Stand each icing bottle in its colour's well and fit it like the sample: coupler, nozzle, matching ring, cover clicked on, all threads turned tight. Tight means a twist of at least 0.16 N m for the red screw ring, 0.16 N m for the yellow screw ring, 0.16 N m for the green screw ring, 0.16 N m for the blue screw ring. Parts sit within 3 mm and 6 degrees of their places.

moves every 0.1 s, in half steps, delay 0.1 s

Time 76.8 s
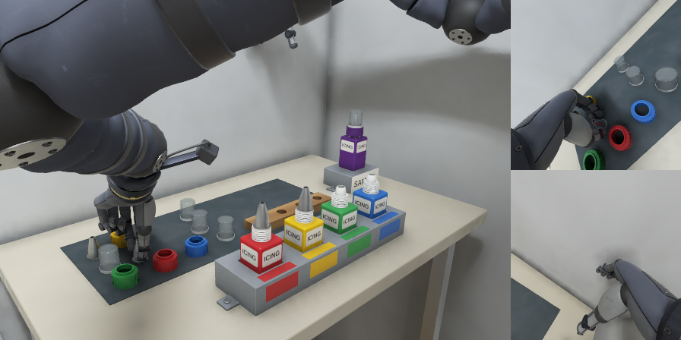C520 R509514489500600500430500571096t515488623i521606624m504606625r487607622l472604602e598501459 L455587403500600500549500413017t515469624i523438625m507438625r490460566l479461560e468507307

L500500500t500498500i500505500m500505500
L501500499i500501499m500501499
Lt501493498i500502499m500502498r500500499l500500499
Lt501488496i499503498m499504497r500500497l501500497
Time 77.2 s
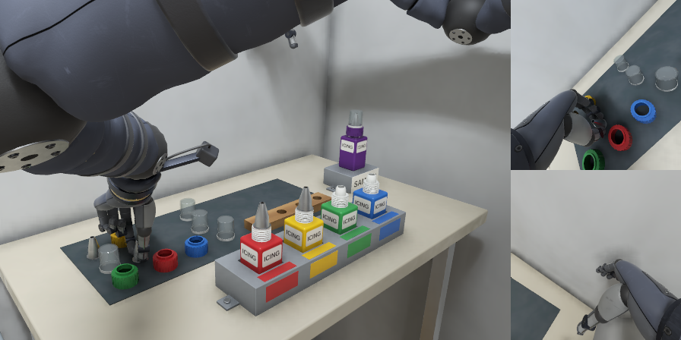C520 R509513489500600500430500571096t515488623i521606624m504606625r487607622l472604602e598501459 L455587403500600501549501413014t515469625i524441625m507440626r490460566l479461560e468507307

Lt501487496i499505499m499505498
L500496500m499506498r500500497
L503480500t500490497i499506498m500506498r500500497l501500497
L510458502
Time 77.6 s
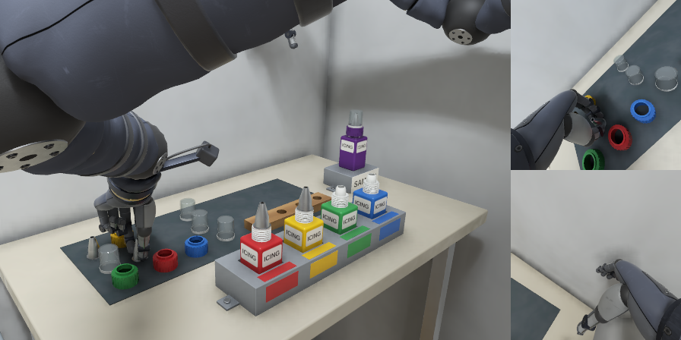C520 R509513489500600500430500571096t515488623i521606624m504606625r487607622l472604602e598501459 L455586402500600500549500413011t516466624i524441626m506440625r490460562l479461557e468507307

L534432504r500500497e488470493
L565414508499500499500r500500497l500500498
L592418510
L609432513
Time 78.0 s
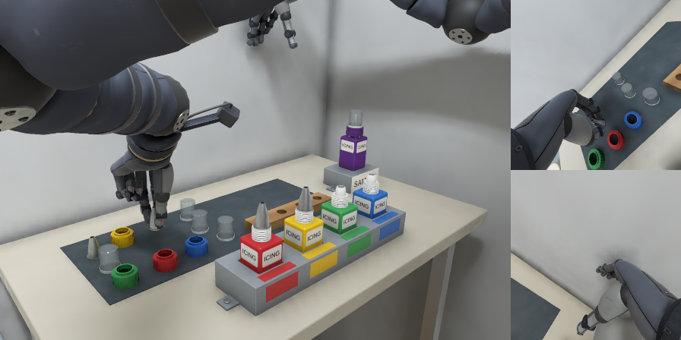C520 R509513489500600500430500571096t515488623i521606624m504606625r487607622l472604602e598501459 L465571404500600500549500413011t516467624i524441625m506440625r491460559l479461554e466502305

L617446516r500499498l500499498
L621458515
L624466515e511516561
L625472517r499498499l500499499
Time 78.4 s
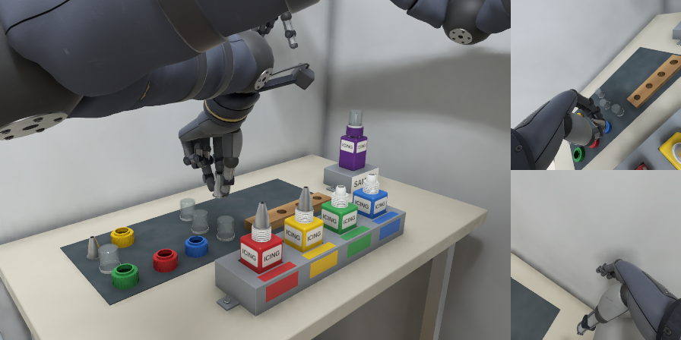C520 R509514489500600500430500571096t515488623i521606624m504606625r487607622l472604602e598501459 L491560407500600500549500413011t516467624i524441625m506440625r491460557l479460552e466504311

L627478515
L628484514
L620490514e544532588
L609498513e548528581
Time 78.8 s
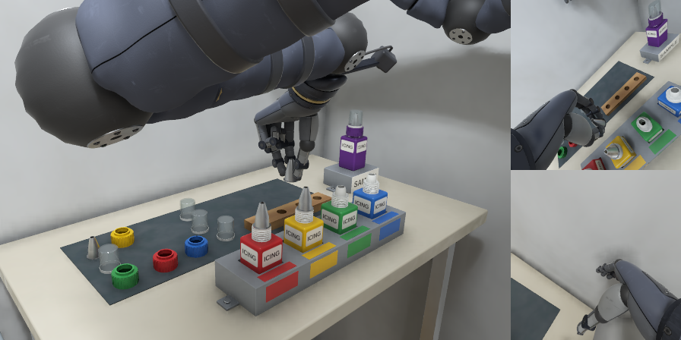C520 R509513489500600500430500571096t515488623i521606624m504606625r487607622l472604602e598501459 L519555410500600500549500413011t516467624i524441625m506440625r490458556l478459551e472510328

L580506510e542524559
L555510506
L527510502
L511508500
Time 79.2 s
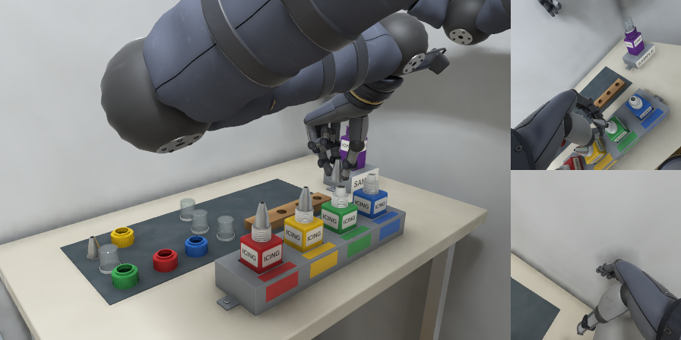C520 R509514489500600500430500571096t515488623i521606624m504606625r487607622l472604602e598501459 L535557412500600500549500413011t516467624i524441625m506440625r490458556l478459551e481515341

hold
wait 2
L500502500
L501504499t499490497r500499500l500499500
L500510497
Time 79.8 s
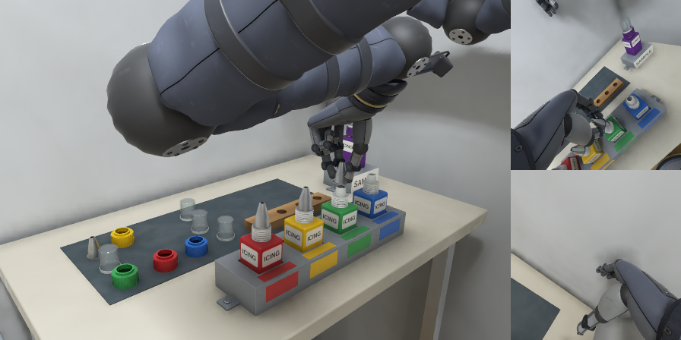C520 R509513489500600500430500571096t515488623i521606624m504606625r487607622l472604602e598501459 L535558412500600500549500413011t516467624i524441625m506440625r490458556l478459551e482516342

L500516500
L500518500
L500516500
L500512500
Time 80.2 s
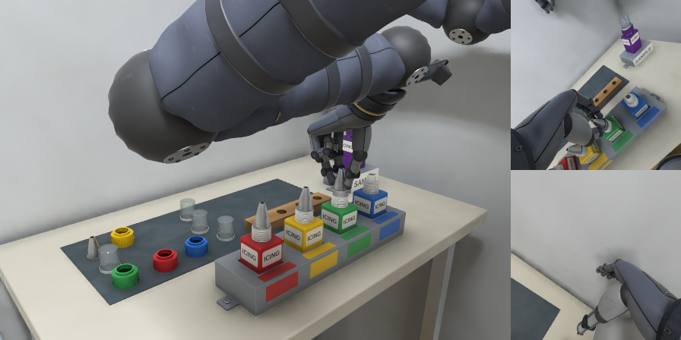C520 R509513489500600500430500571096t515488623i521606624m504606625r487607622l472604602e598501459 L535561412500600500549500413011t515467624i524441625m506440625r490457556l478458551e483518341

L500508500
hold
L499502499
hold
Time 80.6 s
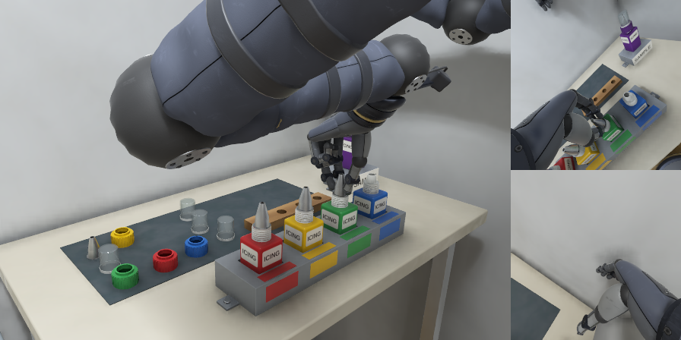C520 R509513489500600500430500571096t515488623i521606624m504606625r487607622l472604602e598501459 L535563412501600500549500413011t515467624i524441625m506440625r490457556l478458551e483518340

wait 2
L500500500t500493498i499504499m500504498
L500498500t500498500i500501500m500502500
Lt500501500i500499500m500499500
Lt500502500i500498500m500498500
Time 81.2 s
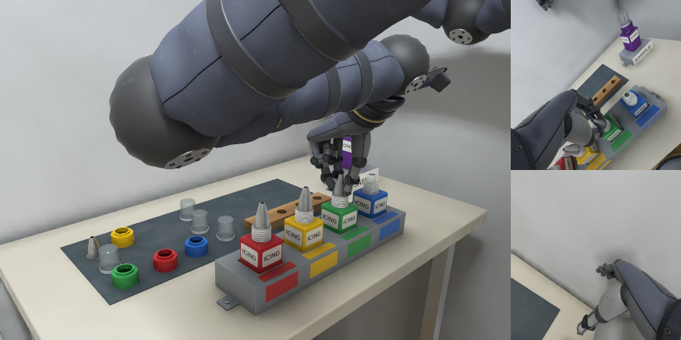C520 R509513489500600500430500571096t515488623i521606624m504606625r487607622l472604602e598501459 L535563412500600500549500413012t515467624i524441625m506440625r490457556l478458551e483518340

Lt500503500i500496500m500496500
L501496499t500504500i500495500m500495500
L500480500t500505500i500493500m500493500r500501502l501502502
L492464500500498500500t500504500r500502506l500501503
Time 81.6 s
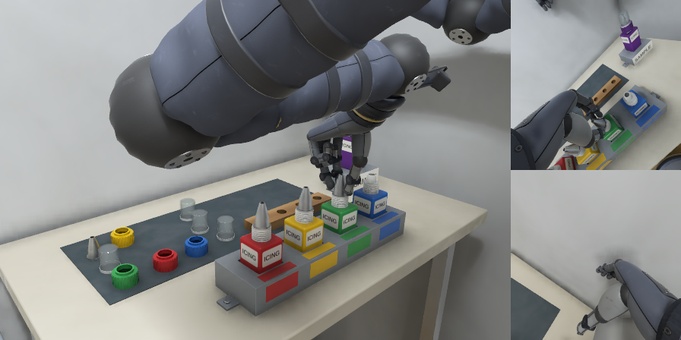C520 R509513489500600500430500571096t515488623i521606624m504606625r487607622l472604602e598501459 L535562412500600500549500413019t515471624i524437625m506436625r490457556l478458551e483518340

L459458497500490500500t500503500i500496500m500497500r500501504l501502505e478474491
L420462493500480500500r500501503l500501503e464468471
L394476492500470500500r500500502l501502503e462474456
L384496491500464500500l501501503e468482451
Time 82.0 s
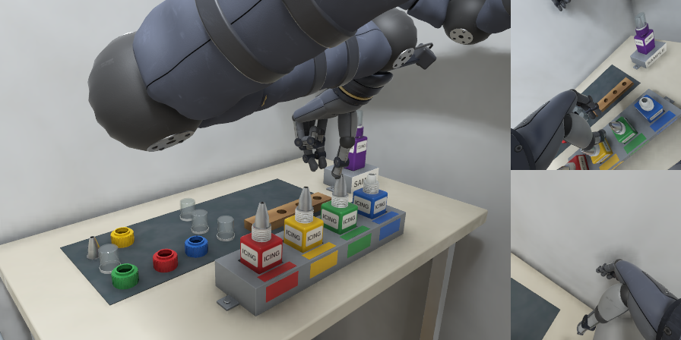C520 R509513489500600500430500571096t515488623i521606624m504606625r487607622l472604602e598501459 L526554411500600500556500417028t515475624i524432625m506431625r490459561l479460556e478513338

L381506491500464500500r500500502
L383512492499464501500r500500502l500500502
L386518492499464501500r500500502
L384522493501462501500r500500502l500500501
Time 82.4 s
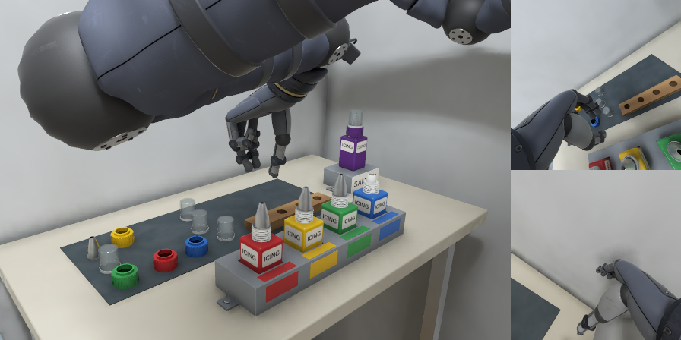C520 R509513489500600500430500571096t515488623i521606624m504606625r487607622l472604602e598501459 L501555409501600500576499435029t515475624i524431625m506431625r490459563l479461558e472510327

L383524492501462501500e491492473
L384526491500464500500e491490481
L387528491500464500500e495496489
L388534492501464501500e500502497
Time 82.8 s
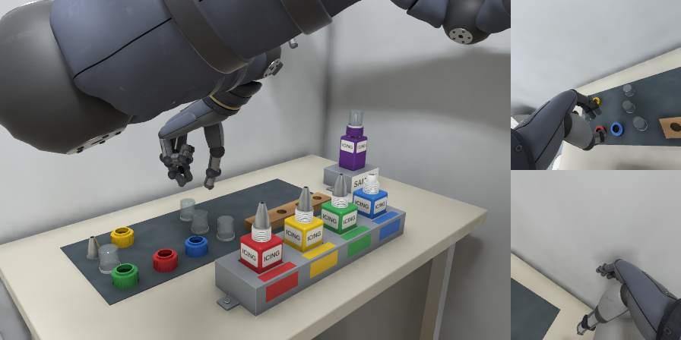C520 R509513489500600500430500571096t515488623i521606624m504606625r487607622l472604602e598501459 L475560408501600500591499459029t515475624i524431625m506431625r490459565l479461559e470509321

L390536494500464503500e503502506
L391540492499464501500e505504514
L401544494500468500500e508506517
L414546493501474501500
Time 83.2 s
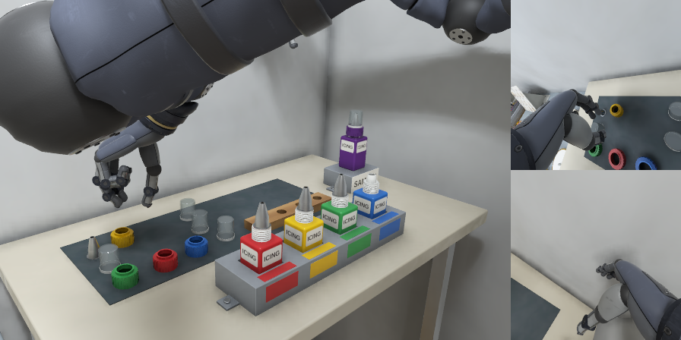C520 R509513489500600500430500571096t515488623i521606624m504606625r487607622l472604602e598501459 L451568406501600500599499485029t515475624i524431625m506431625r490459565l479461559e470509322

L441542495500484503500
L468534498500492503500
L487522501
L496512501
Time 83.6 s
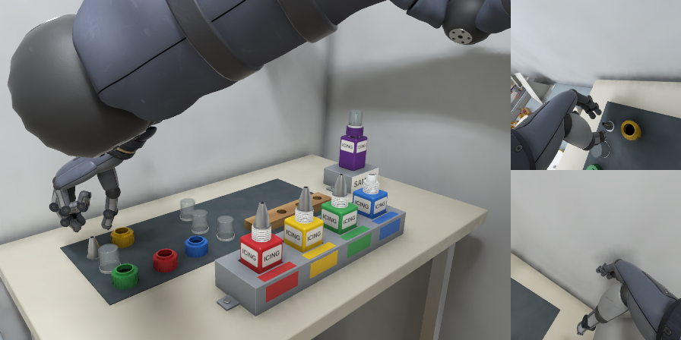C520 R509514489500600500430500571096t515488623i521606624m504606625r487607622l472604602e598501459 L437577405500600500600500499029t515475624i524431625m506431625r490459565l479461559e473511326

L500504500500500500500
hold
hold
L501518499t500496500i500503500m500504500
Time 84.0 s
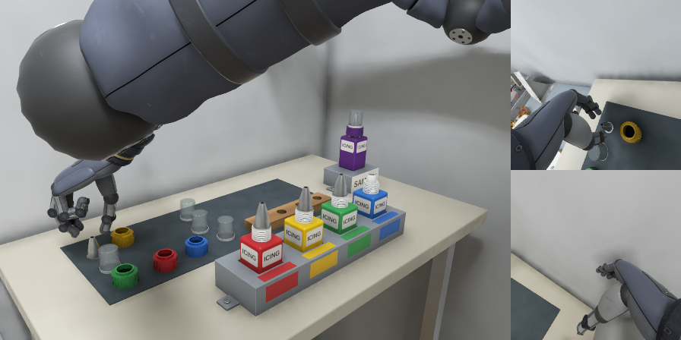C520 R509513489500600500430500571096t515488623i521606624m504606625r487607622l472604602e598501459 L436579405500600500600500499029t515475624i524431625m506431625r490459565l479461559e473512326

L501536499t500495500i500504500m500505500
L501542499i500504500m500505500
L501534499t500495500i500504500m500505500
L501518499t500496500i500504500m500505500
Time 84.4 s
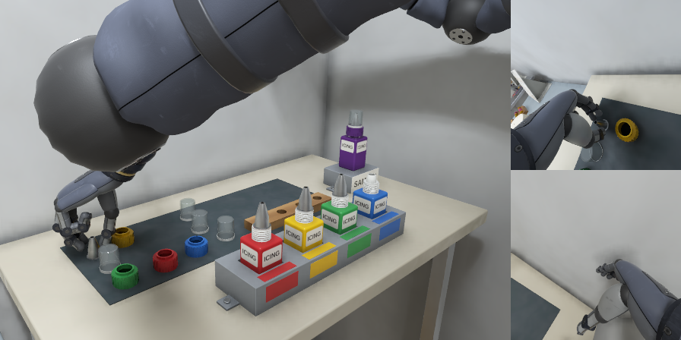C520 R509513489500600500430500571096t515488623i521606624m504606625r487607622l472604602e598501459 L436586405500600500600500499020t515470624i524435625m506436625r490459565l479461559e475514327

Lt500496500i500504500m500505500
L500500500t500496500i500504500m500505500
Lt500501500i500505500m500501500
Li500505500
